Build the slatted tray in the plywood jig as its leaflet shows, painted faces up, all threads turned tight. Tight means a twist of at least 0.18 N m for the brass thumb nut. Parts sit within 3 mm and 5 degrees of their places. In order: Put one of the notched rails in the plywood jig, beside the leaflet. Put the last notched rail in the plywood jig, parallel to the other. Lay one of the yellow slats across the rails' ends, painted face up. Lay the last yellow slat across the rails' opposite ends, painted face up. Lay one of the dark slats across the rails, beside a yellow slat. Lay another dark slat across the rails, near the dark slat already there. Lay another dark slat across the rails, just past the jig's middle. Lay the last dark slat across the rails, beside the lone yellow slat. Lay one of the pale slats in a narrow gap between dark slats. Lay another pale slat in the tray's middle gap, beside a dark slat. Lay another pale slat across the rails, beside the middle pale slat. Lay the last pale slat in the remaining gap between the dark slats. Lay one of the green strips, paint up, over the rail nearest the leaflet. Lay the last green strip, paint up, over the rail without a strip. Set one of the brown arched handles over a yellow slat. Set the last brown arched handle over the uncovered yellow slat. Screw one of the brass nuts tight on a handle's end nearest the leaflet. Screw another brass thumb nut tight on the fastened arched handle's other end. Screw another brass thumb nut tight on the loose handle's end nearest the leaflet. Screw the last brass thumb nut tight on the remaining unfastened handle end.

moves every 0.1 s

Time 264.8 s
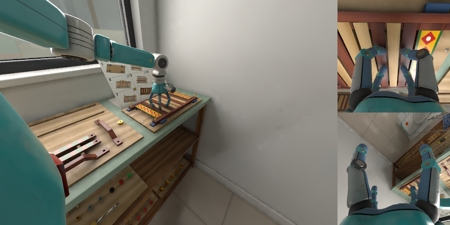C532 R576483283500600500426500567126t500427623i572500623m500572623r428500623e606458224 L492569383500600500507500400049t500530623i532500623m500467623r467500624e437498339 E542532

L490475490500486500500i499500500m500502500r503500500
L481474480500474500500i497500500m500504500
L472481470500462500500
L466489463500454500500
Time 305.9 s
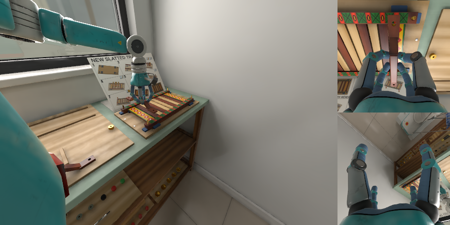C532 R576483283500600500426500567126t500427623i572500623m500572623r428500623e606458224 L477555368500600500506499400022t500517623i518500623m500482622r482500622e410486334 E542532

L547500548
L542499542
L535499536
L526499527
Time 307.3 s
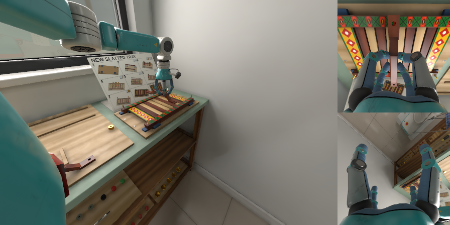C532 R576483283500600500426500567126t500427623i572500623m500572623r428500623e606458224 L498555388500600500506500400022t500517623i518500623m500482622r482500622e443492341 E542532

hold
hold
B503500500
B514500500
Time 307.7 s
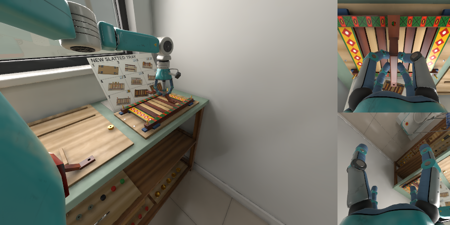C532 R576483283501600500426500567126t500427623i572500623m500572623r428500623e606458224 L498555388501600501506500400022t500517623i518500623m500482622r482500622e443493341 E542532

L500499500500500501500 B528500500
B540500500
B550500499
B557500499
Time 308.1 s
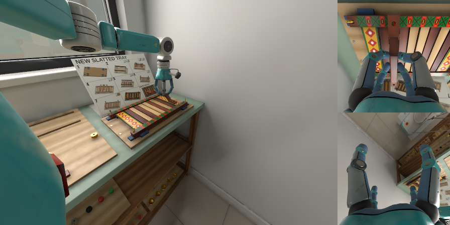C532 R576483283500600500426500567126t500427623i572500623m500572623r428500623e604458222 L498555388500600500506500400022t500517623i518500623m500482622r482500622e441492338 E542532

B559500499
L500499500 B557500499
B551500499
B542500499
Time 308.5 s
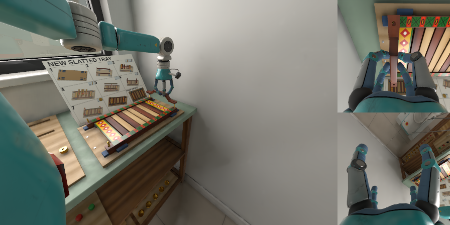C532 R576483283500600500426500567126t500427623i572500623m500572623r428500623e604458222 L498555388500600500506500400022t500517623i518500623m500482622r482500622e441492338 E542532

B529500499
B514500499
hold
hold
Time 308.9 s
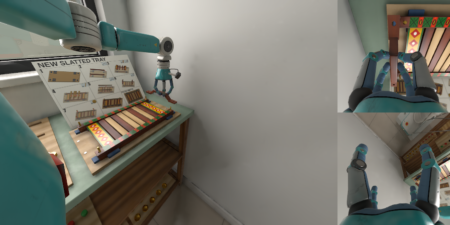C532 R576483283500600500426500567126t500427623i572500623m500572623r428500623e606458224 L498555388500600500506500400022t500517623i518500623m500482622r482500622e443492341 E542532

Li469501480m501529481r528501482
Li469501480m501529481r528501482
Li469501480m501529481r528501482
Li469501480m501529481r528501482
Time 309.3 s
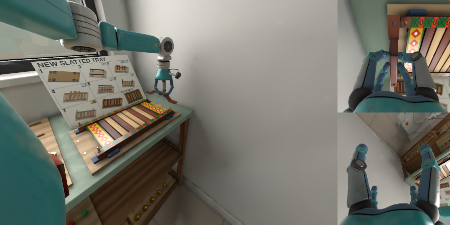C532 R576483283500600500426500567126t500427623i572500623m500572623r428500623e605458224 L498555388500600500506500400022t500517623i518500623m500482622r482500622e443492340 E542532

Li469501480m501529481r528501482
Li469501480m501529481r528501482
Li469501480m501529481r528501482
Li469501480m501529481r528501482
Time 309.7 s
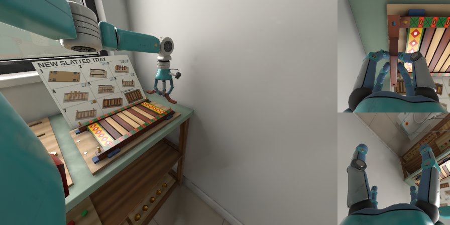C532 R576483283500600500426500567126t500427623i572500623m500572623r428500623e606458224 L498555388500600500506500400022t500517623i518500623m500482622r482500622e443492341 E542532

L498499499i469501480m502529481r528501482
L498500499i469501480m502529481r528501482
L498500499i469501480m502529481r528501482
Li469501480m502529481r528501481
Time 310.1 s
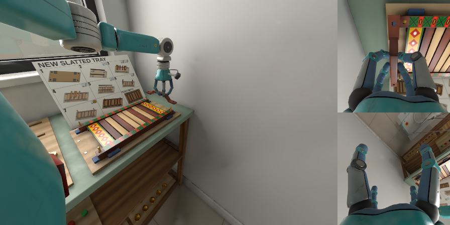C532 R576483283500600500426500567126t500427623i572500623m500572623r428500623e606458224 L497556388500600500506500400022t500517623i518500623m500482622r482500622e443493341 E542532

Li469501480m502529481r528501481
Li469501480m502529481r528501481
L499499499i469501480m502529481r528501482
L495500494500500499500i469501480m502529481r528501482
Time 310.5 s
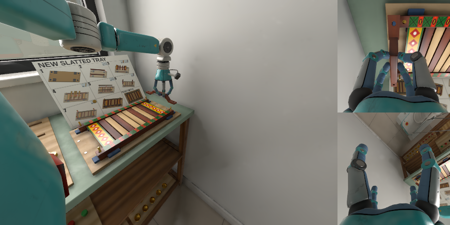C532 R576483283500600500426500567126t500427623i572500623m500572623r428500623e606458224 L497556388500600500506500400022t500517623i518500623m500482622r482500622e443493341 E542532

L490501489499499499500i469501480m502529481r528501481
L489502489i469501480m502529481r528501481
L491503491i469501480m502529481r528501481
L495502494i469501480m502529481r528501481
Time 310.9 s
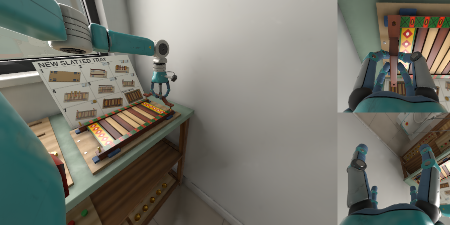C532 R576483283500600500426500567126t500427623i572500623m500572623r428500623e606458224 L493557384501600499507499400022t500517623i518500623m500482622r482500622e436493340 E542532

L498500498i469501480m502529481r528501481
Li469501480m502529481r528501481
Li469501480m502529481r528501481
Li469501480m502529481r528501481
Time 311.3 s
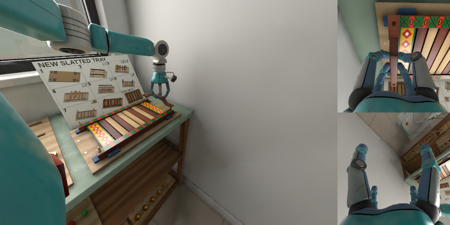C532 R576483283500600500426500567126t500427623i572500623m500572623r428500623e606458224 L493558384501600499507499400022t500517623i518500623m500482622r482500622e436493340 E542532

Li469501480m502529481r528501481
Li469501480m502529481r528501481
Li469501480m502529481r528501481
L500498500i469501480m502529481r528501481
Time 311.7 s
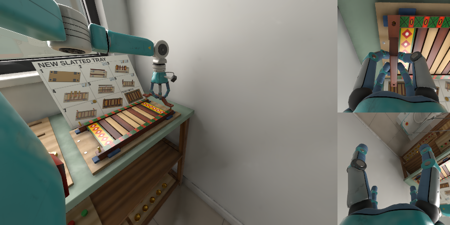C532 R576483283500600500426500567126t500427623i572500623m500572623r428500623e606458224 L493558384501600499507499400022t500517623i518500623m500482622r482500622e436493340 E542532

Li469501480m502529481r528501481
Li469501480m502529481r528501481
Li469501480m502529481r528501481
Li469501480m502529481r528501481
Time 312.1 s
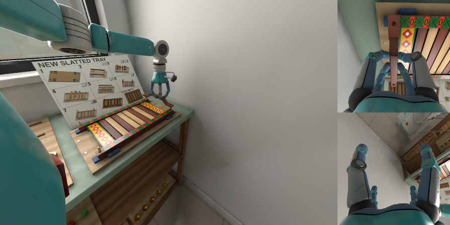C532 R576483283500600500426500567126t500427623i572500623m500572623r428500623e606458224 L493558384501600499507499400022t500517623i518500623m500482622r482500622e436493340 E542532

L499499498i469501480m502529481r528501481
Li469501480m502529481r528501481
Li470501480m502529481r528501481
Li470501480m502529481r528501481
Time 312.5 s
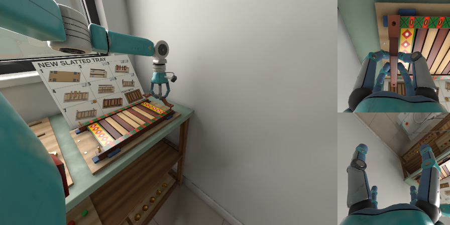C532 R576483283500600500426500567126t500427623i572500623m500572623r428500623e606458224 L493558384501600499507499400022t500517623i518500623m500482622r482500622e436494340 E542532

Li470501480m502529481r528501481
Li470501480m502529481r528501481
Li470501480m502529481r528501481
L499500500i470501480m502529481r528501481
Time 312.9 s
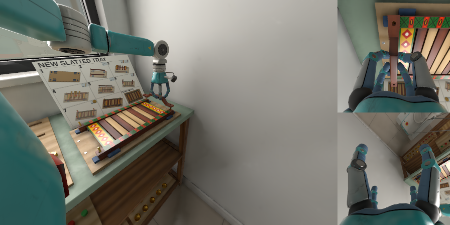C532 R576483283500600500426500567126t500427623i572500623m500572623r428500623e606458224 L493558384501600499507499400022t500517623i518500623m500482622r482500622e436494340 E542532

L499502499i470501480m502529481r528501481
L500504499500501500500i470501480m502529481r528501481
L499498499500500500500i470502480m502529481r528501481
L499498499500500500500i470502480m502529481r528502481
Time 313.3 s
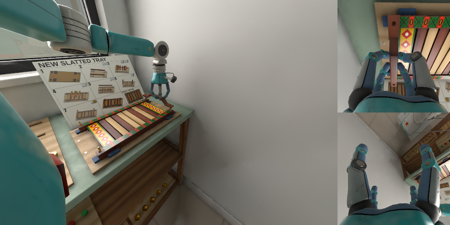C532 R576483283500600500426500567126t500427623i572500623m500572623r428500623e606458224 L493558384501600499506499400022t500517623i518500623m500482622r482500622e436494340 E542532

Li470502480m502529481r528502481
Li470502480m502529481r528502481
Li470502480m503529481r528502481
Li470502480m503529481r528502481
Li470502480m503529481r528502481
L499499500i470502480m503529481r528502481
L498499500501501500500i470502480m503529481r528502481
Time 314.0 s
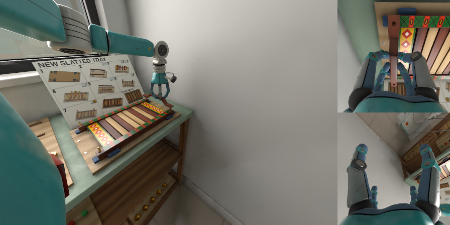C532 R576483283500600500426500567126t500427623i572500623m500572623r428500623e606458224 L493558384501600499506499400022t500517623i518500623m500482622r482500622e436494340 E542532

Li470502480m503529481r528502481
L497499498t501479488i470502480m503529481r528502481
L498499497i470502480m503529481r528502481
L500499497i470502480m503529481r528502481
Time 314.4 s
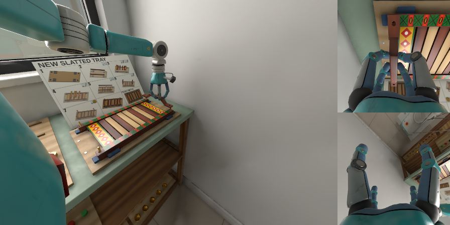C532 R576483283500600500426500567126t500427623i572500623m500572623r428500623e606458224 L492558383501600500505500400022t500517623i518500623m500482622r482500622e434494340 E542532

L502499497i470502480m503529481r528502481
L503499498i470502480m503529481r528502481
L502499500i470502480m503529481r528502481
L501499501t501479488i470502481m503529481r528502482
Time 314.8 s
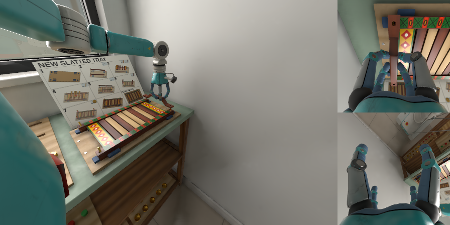C532 R576483283500600500426500567126t500427623i572500623m500572623r428500623e606458224 L493558383501600500505500400022t500517623i518500623m500482622r482500622e435494340 E542532

L500499502500500500500t501479488i470502481m503529481r528502482
L499499502t501479488i470502480m503529481r528502481
L498498502t501479488i470502480m503529481r528502481
L497498501t501479488i470502480m503529481r528502481
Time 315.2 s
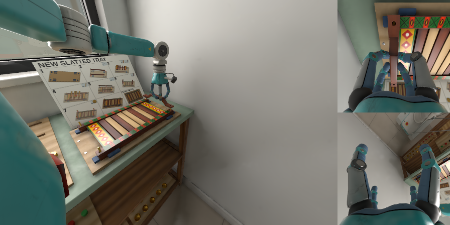C532 R576483283500600500426500567126t500427623i572500623m500572623r428500623e606458224 L493559384501600500505499400022t500517623i518500623m500482622r482500622e436494340 E542532

L497498500t501479488i470502480m503529481r528502481
L498499499t501479488i470502480m503529481r528502481
Lt501479488i470502481m503529481r528502482
L498499499t501479488i470502481m503529481r528502482
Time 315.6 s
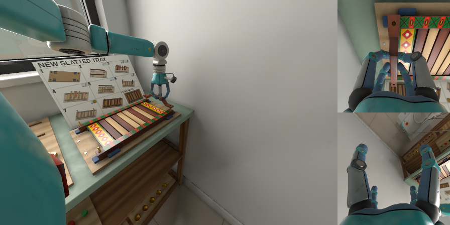C532 R576483283500600500426500567126t500427623i572500623m500572623r428500623e606458224 L493559384501600500505500400022t500517623i518500623m500482622r482500622e435494340 E542532

Lt501479488i470502481m503529481r528502482
Lt501479488i470502481m503529481r528502482
Lt501479488i470502481m503529481r528502482
L498500500t501479488i470502481m503529481r528502482
L498501500t501479488i470502481m503529481r528502482
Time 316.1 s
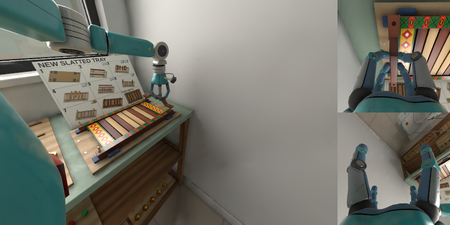C532 R576483283500600500426500567126t500427623i572500623m500572623r428500623e606458224 L493559384501600500505500400022t500517623i518500623m500482622r482500622e435494340 E542532

L499503499t501479488i470502481m503529481r528502482
L499504499t501479488i470502481m503529481r528502482
L498505500t501479488i470502481m503529481r528502482
L498505500t501479488i470502481m503529481r528502482
